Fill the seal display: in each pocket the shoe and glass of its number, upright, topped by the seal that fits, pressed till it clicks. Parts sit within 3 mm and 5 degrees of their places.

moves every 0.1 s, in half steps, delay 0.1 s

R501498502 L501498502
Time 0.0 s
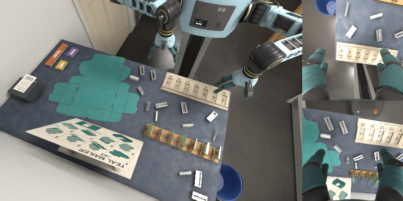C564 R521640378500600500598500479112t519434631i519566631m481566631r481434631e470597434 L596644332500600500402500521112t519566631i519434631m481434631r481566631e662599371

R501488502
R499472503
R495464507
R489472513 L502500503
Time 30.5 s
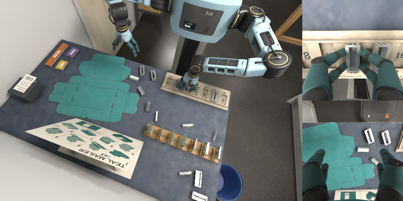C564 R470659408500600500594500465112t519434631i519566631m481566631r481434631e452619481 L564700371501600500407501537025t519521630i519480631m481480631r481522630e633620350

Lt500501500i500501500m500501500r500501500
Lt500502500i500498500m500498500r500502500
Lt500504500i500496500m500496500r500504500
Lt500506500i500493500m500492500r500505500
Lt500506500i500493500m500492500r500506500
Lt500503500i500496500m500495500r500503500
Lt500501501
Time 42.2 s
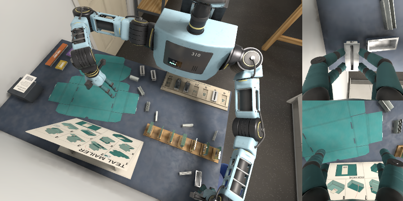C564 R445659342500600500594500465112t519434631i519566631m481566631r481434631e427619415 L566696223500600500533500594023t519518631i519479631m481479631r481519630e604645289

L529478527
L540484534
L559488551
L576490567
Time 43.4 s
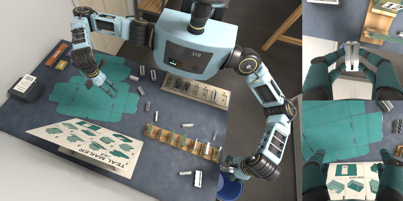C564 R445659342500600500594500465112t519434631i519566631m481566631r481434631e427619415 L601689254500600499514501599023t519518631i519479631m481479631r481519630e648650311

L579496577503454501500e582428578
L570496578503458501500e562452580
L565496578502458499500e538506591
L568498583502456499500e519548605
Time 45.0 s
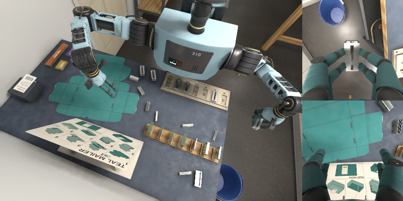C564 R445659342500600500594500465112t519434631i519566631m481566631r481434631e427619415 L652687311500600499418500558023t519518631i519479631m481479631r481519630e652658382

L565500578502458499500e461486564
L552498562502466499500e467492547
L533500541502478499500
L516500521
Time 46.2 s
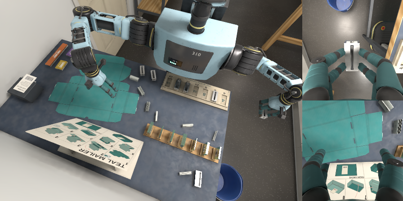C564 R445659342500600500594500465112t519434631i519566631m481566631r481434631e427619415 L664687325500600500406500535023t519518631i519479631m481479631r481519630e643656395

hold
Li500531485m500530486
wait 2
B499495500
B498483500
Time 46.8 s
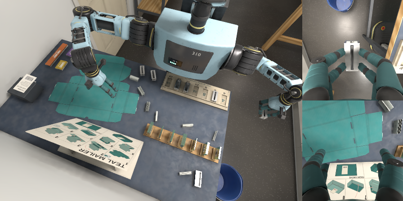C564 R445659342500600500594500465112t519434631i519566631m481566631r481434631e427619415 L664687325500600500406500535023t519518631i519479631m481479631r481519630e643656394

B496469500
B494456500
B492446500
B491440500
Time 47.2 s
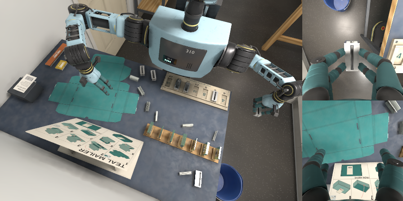C564 R436659347500600500594500465112t519434631i519566631m481566631r481434631e417619420 L654688330500600500406500535023t519518631i519479631m481479631r481519630e633656400

B491438500
B491440501
B492445501
B493454500
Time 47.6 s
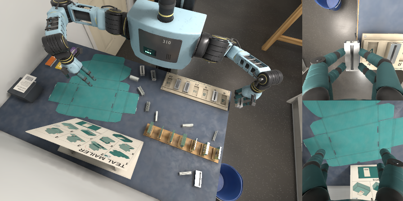C564 R413659360500600500594500465112t519434631i519566631m481566631r481434631e395619432 L632687343500600500406500535023t519518631i519479631m481479631r481519630e611656412

B495466500
B497481500
hold
hold
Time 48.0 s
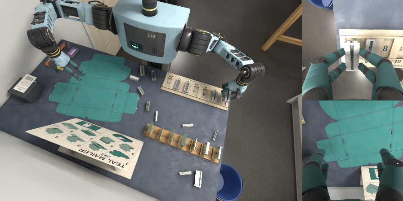C564 R399659368501600500594499465112t519434631i519566631m481566631r481434631e382618439 L618687351501600500406501535023t519518631i519479631m481479631r481519630e598656419

hold
hold
hold
hold
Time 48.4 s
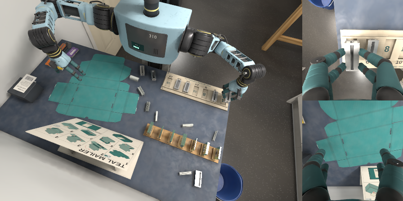C564 R401659367500600500594500465112t519434631i519566631m481566631r481434631e382619439 L619688350500600500406500535023t519518631i519479631m481479631r481519630e598656419

hold
hold
hold
hold
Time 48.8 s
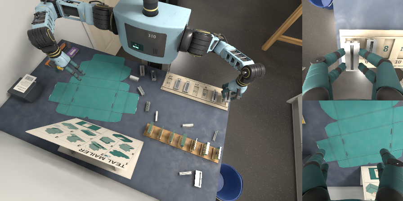C564 R401659367500600500594500465112t519434631i519566631m481566631r481434631e382619439 L619687350500600500406500535023t519518631i519479631m481479631r481519630e598656419

hold
L506516503
L513532506
L511544507
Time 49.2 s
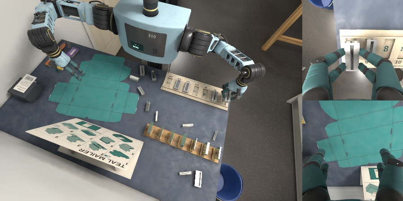C564 R400659367500600500594500465112t519434631i519566631m481566631r481434631e382619439 L619688350500600500406500535023t519518631i519479631m481479631r481519630e598656419

L507544505
L501530502
hold
hold
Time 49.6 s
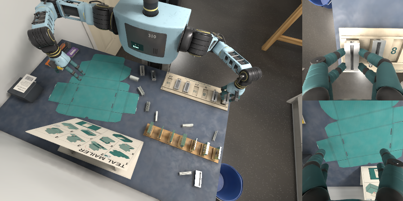C564 R401659367500600500594500465112t519434631i519566631m481566631r481434631e382619439 L620695351500600500406500535023t519518631i519479631m481479631r481519630e596657421

L501500502
hold
hold
L500504500505502504500
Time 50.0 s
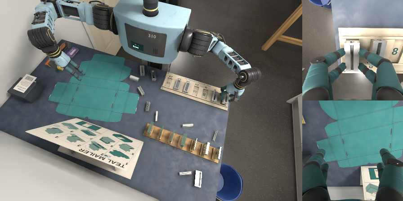C564 R401659367500600500594500465112t519434631i519566631m481566631r481434631e382619439 L620696351500600500406500535023t519518631i519479631m481479631r481519630e596657421

L500508500509504508500
L502510499510504510500t500483494m500530485
L502510499508502507500
L502508496
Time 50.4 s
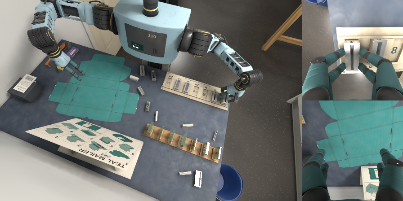C564 R401659367500600500594500465112t519434631i519566631m481566631r481434631e382619439 L620697351496600505407494536024t519519631i519479631m481479631r481519630e598656419

L501504495500500500500
L501504497493500495500
L497508502487500489500
L496512505487500489500
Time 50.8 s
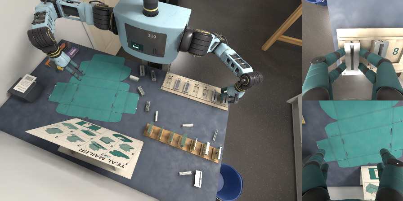C564 R401659367500600500594500465112t519434631i519566631m481566631r481434631e382619439 L621698350497600504407495536024t519519631i519479631m481480631r481519631e599656419

L498512504
L499508503
hold
hold
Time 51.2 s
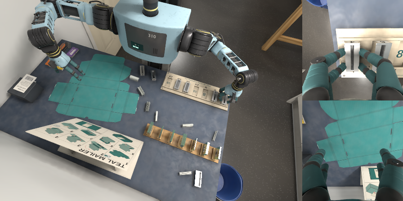C564 R400659367500600500594500465112t519434631i519566631m481566631r481434631e382619439 L620700351501600499407501537024t519519631i519479631m481480631r481519630e595657422

hold
L499502498e495508496
L492508491
L482516476
L467526459
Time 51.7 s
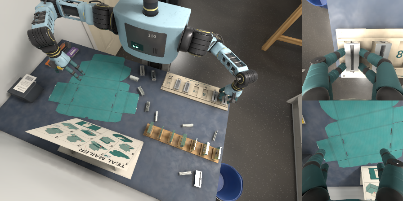C564 R400659367500600500594500465112t519434631i519566631m481566631r481434631e382618439 L620700351501600500407501536023t519519631i519479631m481480631r481519630e594657422

L450536437t500480491i500529486m500528487e512530461
L430546414499504503500e515540445
L498502489502500499500e499498503 B500500500
Lt501486495m500534487r500479490
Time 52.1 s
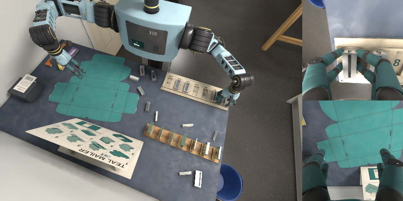C564 R401659369500600499594500465112t519434631i519566631m481566631r481434631e382618439 L615701345504600499406504535011t518509627i519481629m481472630r481512628e597660417

Lt500497499i500514494m500537487
hold
hold
L521500541501500506500i500511494m500531487
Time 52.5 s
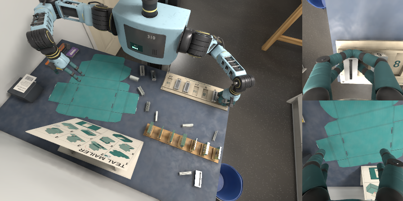C564 R400659366500600500594500465112t519434631i519566631m481566631r481434631e382618439 L617701345503600500407503536000t518505626i519494626m481476631r481516629e596659419

L530496557502500508500t500503501i500503498m500522492r500486494
L532480560t500515504i500487503m500506498r500501499
L505500509498500501500t500513505i500487505m500505500r500500501 B500500500
Lt500512505i500485506r500500501
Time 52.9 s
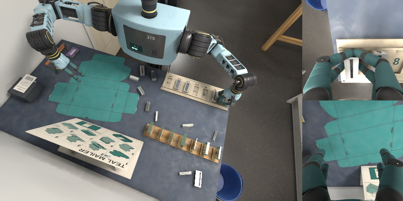C564 R400660365500600501594500465112t519434631i519566631m481566631r481434631e382619440 L618700346501600498407501537000t519511627i519495625m481477631r481519630e595658420

Lt499509504i500482507m500507500
Lt499502501i500482507m500509499r500499501
Lt500499500i500480507m500511499
Li500480507m500512498r500499500
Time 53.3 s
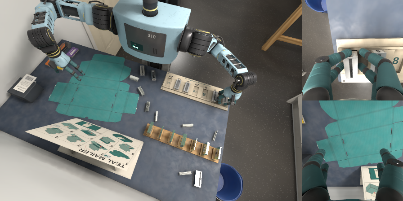C564 R400659367500600500594500465112t519434631i519566631m481566631r481434631e382618440 L618699346500600497407501538017t518520631i519487629m481476633r481519632e596658420

Lt500498500i500482505m500512498
Lt500501500i500481503m500510497r500501499
L505502509t500508500i500475500m500503497r500508499
L507502505t500503500i500482501m500509496r500503499
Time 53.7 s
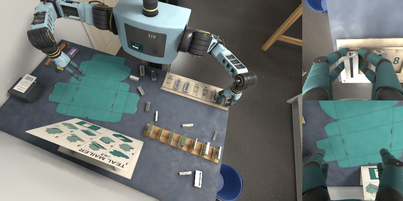C564 R400659367500600500594500465112t519434631i519566631m481566631r481434631e382618440 L618700346500600497407501538028t519520631i519475633m481478632r481521631e596658420

Lt500509500i500493498m500498498r500511499
Li500504498m500495499r500507500
Li500507498m500492499r500505500
Lt500502500m500493500
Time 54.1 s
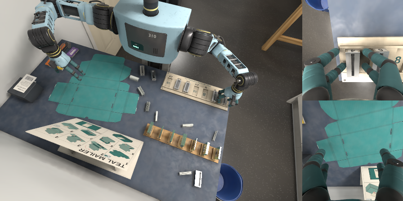C564 R401659367500600500594500465112t519434631i519566631m481566631r481434631e382618439 L619700346500600498407501537048t519529631i519465632m481476630r481530631e596658419

L500494500m500495501
L502484499
L502466499503500501500
L502448499507500500500m500499500
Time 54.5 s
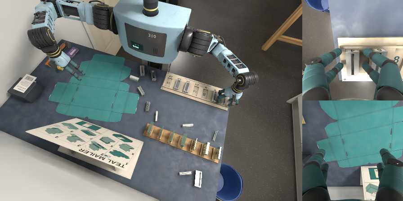C564 R401659367500600500594500465112t519434631i519566631m481566631r481434631e382618439 L618698346500600498407501537044t519530631i519469631m481470631r481530631e596658419

L499426491507500500500m500499500
L496410481
L489404465e559474450
L482408448e573454442
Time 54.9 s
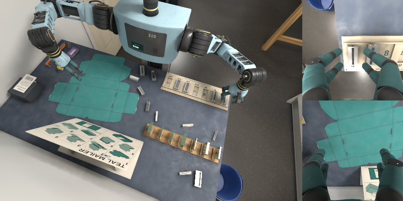C564 R401659367500600500594500465112t519434631i519566631m481566631r481434631e382618439 L618685344500600501407500537044t519530631i519470631m481470631r481530631e602656415

L474420427e582442425
L467434411e578444407
L471456422e556460417
L482478453
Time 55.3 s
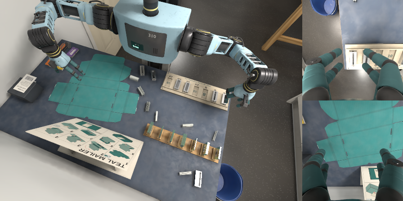C564 R401659367500600500594500465112t519434631i519566631m481566631r481434631e382618439 L614672332500600501407500537044t519530631i519470631m481470631r481530631e615648403

L493492483
hold
hold
hold
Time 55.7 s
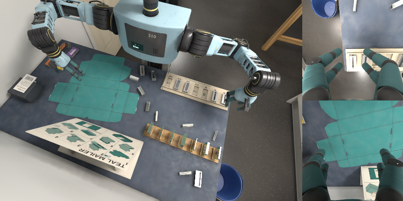C564 R401659367500600500594500465112t519434631i519566631m481566631r481434631e382618439 L612670328500600501407500537044t519530631i519470631m481470631r481530631e619645397

hold
L500500500
L496502498500502500500
L485504490499504503500
L472508479498506508500e500514477
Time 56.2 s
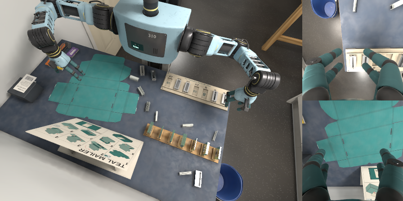C564 R401659367500600500594500465112t519434631i519566631m481566631r481434631e382618439 L612670327500600501407500537044t519530631i519470631m481470631r481530631e619645397

L456512468498510513500e499524462
L440514456496514516500e497530451
L423514447495520519500e496530440
L411510441493524520500e494530430
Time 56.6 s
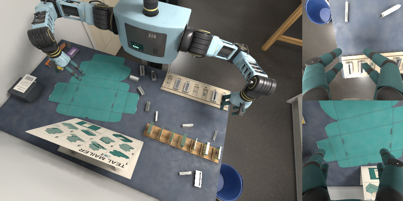C564 R401659367500600500594500465112t519434631i519566631m481566631r481434631e382618439 L602673320492600500411492545044t519530631i519470631m481470631r481530631e619649389

L396504435493526520500e493528416
L386496434492528518500e490522406
L380488435493532516500e490510398
L379478438494534513500e488502394
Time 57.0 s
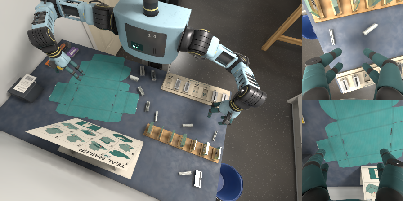C564 R401659367500600500594500465112t519434631i519566631m481566631r481434631e382618439 L585673310482598499419486557044t519530631i519470631m481470631r481530631e618653378

L383472445493534508500e485490393
L390466453493530504500e484476396
L404462461492526498500e485462402
L421460467491522492500e489448412
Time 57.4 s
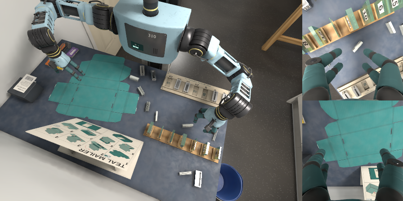C564 R401659367500600500594500465112t519434631i519566631m481566631r481434631e382618439 L565669301479598500432486572044t519530631i519470631m481470631r481530631e616650359

L442460471492516486500e493436423
L466462473492508482500e497422439
L490464474493500479500e503418457
L514468476493492479500e507416475
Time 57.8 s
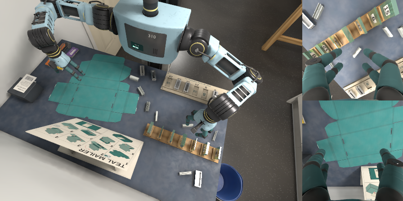C564 R400659367500600500594500465112t519434631i519566631m481566631r481434631e382619440 L556662295489599498438495578044t519530631i519470631m481470631r481530631e615640344

L534470478495484480500e515416494
L553474484496474481500e518420508
L568476486497468483500e524430521
L578480492497464488500
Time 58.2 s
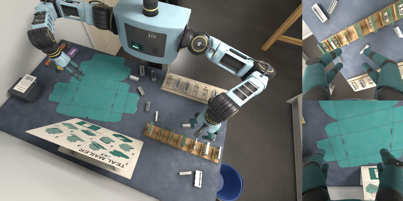C564 R400659367500600500594500465112t519434631i519566631m481566631r481434631e382618440 L562658291503600495430506571044t519530631i519470631m481470631r481530631e616625341

L583484496498462492500e525450543
Re499502498 L584490505500460496500e523466549
Re499500498 L579496510500460500500e522482550
Re499496498 L572500514502462503500e519494549
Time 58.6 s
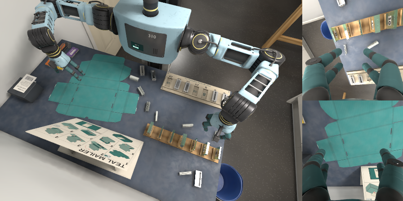C564 R401659367500600500594500465112t519434631i519566631m481566631r481434631e382618440 L576655291508600495416510554044t519530631i519470631m481470631r481530631e621616349

L565508516501464506500e520500546
L554512518502468508500e516506539
L544514516502472508500e514512536
L535514517503478510500e510514529
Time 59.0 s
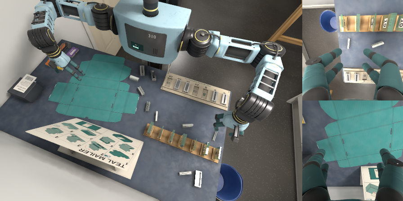C564 R401659367500600500594500465112t519434631i519566631m481566631r481434631e382618440 L587657293505600498406505535044t519530631i519470631m481470631r481530631e624615357

L527512515504482507500e506512519
Re500504500 L518510511503486505500e505508518
L509506508502492503500e505506509
hold
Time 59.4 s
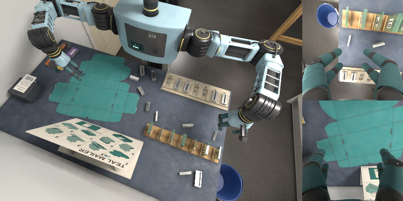C564 R401659367500600500594500465112t519434631i519566631m481566631r481434631e382618440 L592659295500600500403500524044t519530631i519470631m481470631r481530631e625618362

hold
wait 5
L500498504
hold
hold
